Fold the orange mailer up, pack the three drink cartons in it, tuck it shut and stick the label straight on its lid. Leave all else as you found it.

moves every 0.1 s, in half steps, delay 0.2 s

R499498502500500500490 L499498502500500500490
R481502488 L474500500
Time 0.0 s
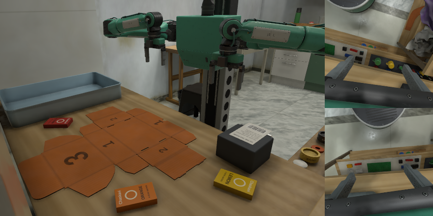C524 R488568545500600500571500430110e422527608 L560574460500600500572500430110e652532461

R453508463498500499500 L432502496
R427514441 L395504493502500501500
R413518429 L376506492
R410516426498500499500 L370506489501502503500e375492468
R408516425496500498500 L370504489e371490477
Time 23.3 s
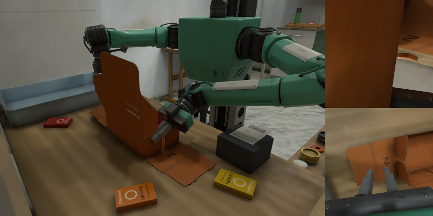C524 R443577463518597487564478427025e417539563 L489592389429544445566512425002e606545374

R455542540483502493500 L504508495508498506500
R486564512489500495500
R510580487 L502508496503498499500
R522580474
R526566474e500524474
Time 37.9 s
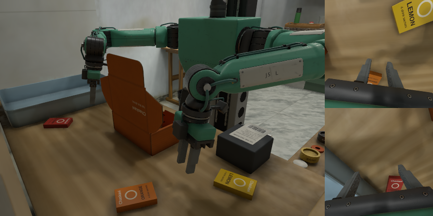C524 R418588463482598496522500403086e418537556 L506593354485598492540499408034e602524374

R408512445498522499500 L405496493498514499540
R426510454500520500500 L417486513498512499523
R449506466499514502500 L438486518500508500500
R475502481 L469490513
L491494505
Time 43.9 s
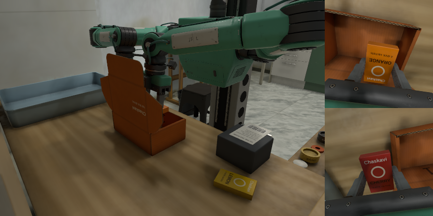C524 R459579459490599491565500424056e420533545 L488580414490599491565500424056e576511380

L503564503
L504580502e484538496
L502574501e486534496
L501562503e486530498
L501548503
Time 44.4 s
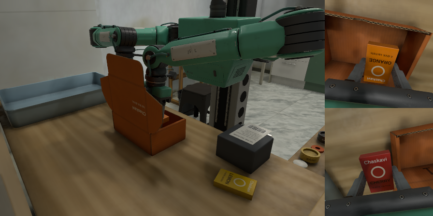C524 R458579459490599491565500424056e420533545 L488593414490599491565500424056e574518379

L501536503
L502526501
L502514501
hold
hold
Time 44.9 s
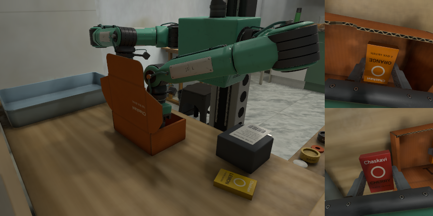C524 R459579459490599491565500424056e420533545 L488605414490599491565500424056e572523378

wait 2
L501496503500500500513
L501490503
L503458503
L506422502e514464502
L508398501e520450504
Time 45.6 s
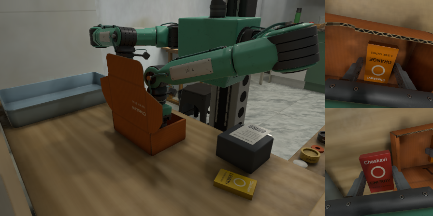C524 R459579459490599491565500424056e420533545 L488603414490599491565500424069e573522378

R506498496 L513394495e526450504
R520498467 L530416476500496500500e546466498
R538498434 L550448452500492500500e567484491
R555500410 L569480427500488500500
R560504403 L581498415500488500500
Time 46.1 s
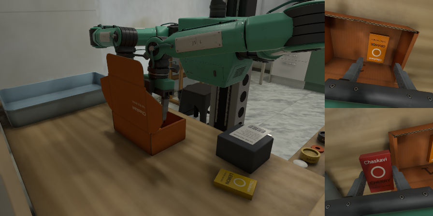C524 R461579454490599491565499424056e422532536 L493580411490599491567500425069e585511378

R553520414 L584512412498488499500
R540538434 L582518413498486499500e599524496
R523566464e521532461 L581520415500486500500e594524502
R506584490e508540486 L578518416500488500540e591530505
R499580502 L580522416498488499500e585530509
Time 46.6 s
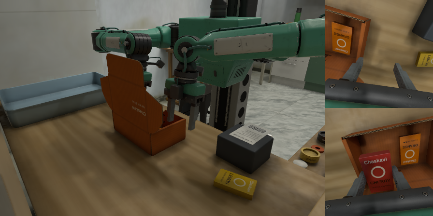C524 R474585432490599491565500424056e431536516 L515582388491599490575500434069e613517376

R498562504 L578526416498486499500e577528513
R501546503 L574528420498486499500
R501532503 L569532429498488499500
R499516502 L557528441498492499500
L542520457500494500500
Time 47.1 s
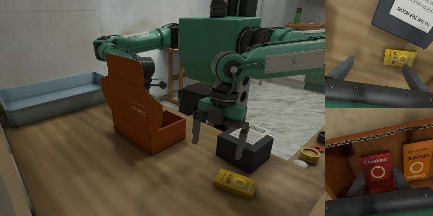C524 R475603432490599491565500424056e432545516 L536589365492599488582500443109e634525380

L523510477500496500500
hold
hold
hold
L501496503
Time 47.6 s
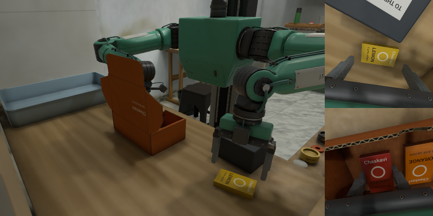C524 R474604432490599491565500424056e432545516 L544593357492599488584500446109e638528381

hold
R500496504 L500496504
L498496504
L498496504
hold
hold
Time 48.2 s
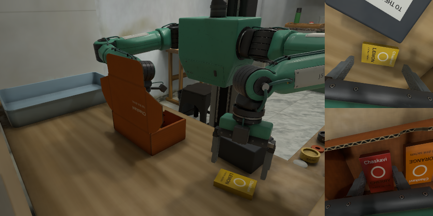C524 R474604432490599491565500424056e431545516 L543593357492599488584500446109e638528381

L500524500
L499550497
L499554497500498500500e485504494
L500542500
L499526502
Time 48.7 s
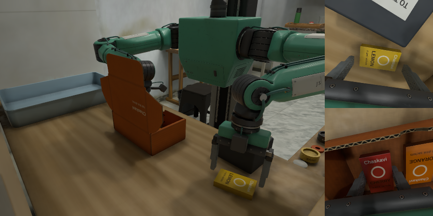C524 R474604432490599491565500424056e431545516 L543602357493599488585500447109e637529380

L501514503
hold
hold
L501496503500500500482
hold
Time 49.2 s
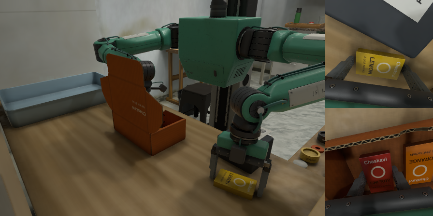C524 R474604432490599491565500424056e431545516 L543606356493599488585500447109e636530380

L499498502
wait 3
L501498503
hold
L501500503
hold
hold
R499498502500500500513 L501460503
R501490503 L500418506
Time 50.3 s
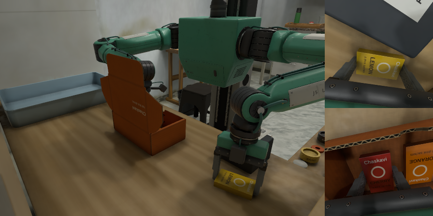C524 R474604432490599491565500424056e431545516 L543606356493599488585500447093e636530380

R503458503 L492394520498502499500
R504426506 L482392538498506499500e487470499
R501402507 L473398560500508500500e477464497
R499396513500496500471 L466408577500508500500e472464495
R484410528499484497500 L460418585500510500500e460464492
